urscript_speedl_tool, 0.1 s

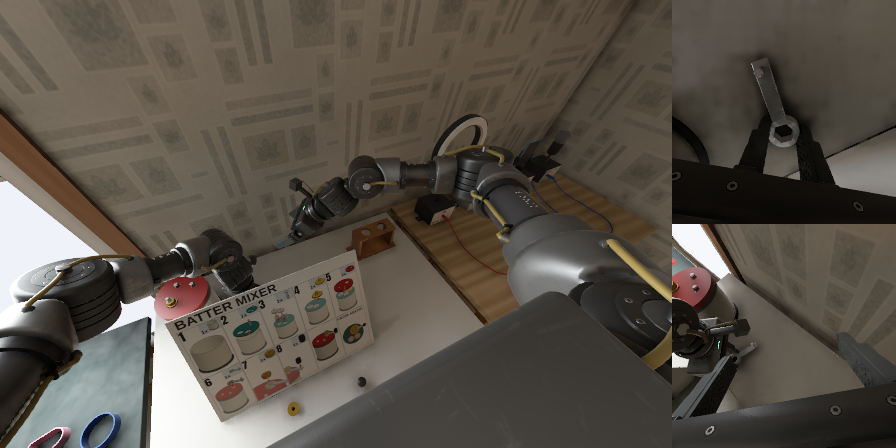R -141 519 458, -71 69 14, 20 0 98, 110. L -257 728 319, 0 100 0, 94 0 -33, 28. Base. Camera 742, 0 74 67, 100 0 0

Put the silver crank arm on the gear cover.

speedl(in_tool([0.000, 0.000, 0.000, 0.00, 0.00, 0.00]), a=5) # right
rq_move(0) # right
speedl(in_tool([0.001, 0.000, -0.032, 0.00, 0.00, 0.00]), a=5) # left
rq_move(255) # left
set_base([0.000, 0.000, 0.00])
